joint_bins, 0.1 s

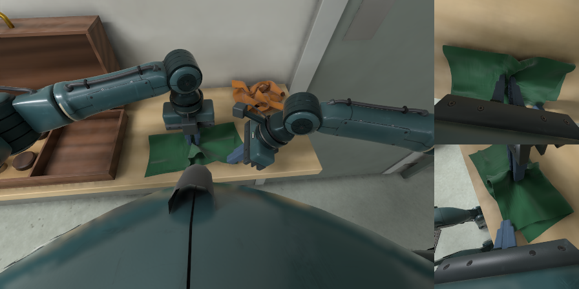R joints 57 51 -79 125 70 -57 -9, 360 -69 867, 10 53 -84, 98 -19 0, 0. L joints 71 20 -82 98 72 -94 77, 423 29 875, 0 0 -100, 1 -100 0, 10. Torso joints 389. Base. Head -5 55. Camera 101 -6 1306, 57 -5 -82, -9 -100 0

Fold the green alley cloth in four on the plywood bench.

128 128 128 128 128 128 128 0 128 128 128 128 128 128 128 83 128 128 128 128 128 128
